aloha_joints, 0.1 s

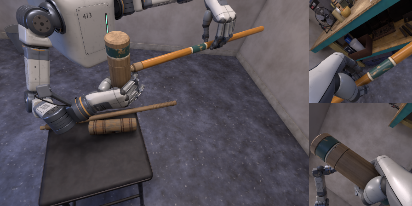R joints 9 24 8 110 121 -61 27, 397 -102 966, -28 92 27, 96 24 17, 3, tips 16 38 120, 21 64 123, 4 48 123, -13 55 121, -28 85 110. L joints 110 52 -76 99 85 -79 29, 500 161 1011, 13 -2 -99, -93 33 -13, 17, tips 17 -30 124, 21 -62 125, 4 -61 125, -12 -60 122, -28 -59 109. Torso joints 403. Camera 671 -355 1245, -38 56 -73, 75 66 12
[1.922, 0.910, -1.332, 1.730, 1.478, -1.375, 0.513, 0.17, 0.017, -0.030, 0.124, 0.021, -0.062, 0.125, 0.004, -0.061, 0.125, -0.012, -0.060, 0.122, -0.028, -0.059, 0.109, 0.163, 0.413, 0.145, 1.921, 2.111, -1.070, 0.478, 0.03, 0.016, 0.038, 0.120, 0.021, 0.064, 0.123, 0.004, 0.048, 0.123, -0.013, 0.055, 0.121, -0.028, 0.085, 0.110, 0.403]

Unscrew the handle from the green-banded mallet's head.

[1.951, 0.786, -1.353, 1.521, 1.559, -1.529, 0.437, 0.02, 0.018, -0.060, 0.112, 0.020, -0.047, 0.120, 0.005, -0.053, 0.121, -0.012, -0.056, 0.120, -0.027, -0.060, 0.110, 0.160, 0.413, 0.151, 1.920, 2.115, -1.071, 0.473, 0.00, 0.016, 0.052, 0.115, 0.021, 0.059, 0.123, 0.004, 0.048, 0.123, -0.013, 0.055, 0.121, -0.027, 0.085, 0.109, 0.403]
